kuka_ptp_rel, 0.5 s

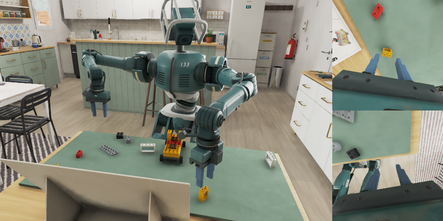R joints 120 72 -122 125 -84 83 33, 360 -306 108, 0 0 -100, 28 -96 0, 46. L joints 96 30 -107 48 -77 84 -94, 617 310 92, -1 1 -100, -94 35 1, 46. Torso joints 350. Base. Camera 1196 424 546, -86 -37 -36, -40 92 1

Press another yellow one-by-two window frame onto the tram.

L: PTP_REL {A1 -0.89, A2 -0.28, A3 0.01, A4 -0.80, A5 0.01, A6 -0.50, A7 -0.51}
